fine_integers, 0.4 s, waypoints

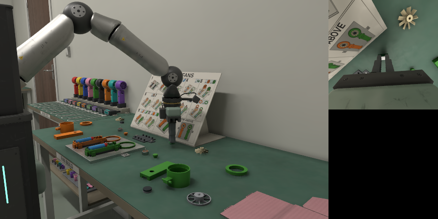R -160 -533 33, 0 0 -100, -82 57 0, 11. Base. Camera -834 81 304, 75 -64 -18, -65 -76 -1
-16036,-53288,3268,14636,-27795,-30,1077,0,0,0

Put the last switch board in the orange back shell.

-5056,-42527,8084,18979,-25056,-66,0,-16,-3,0
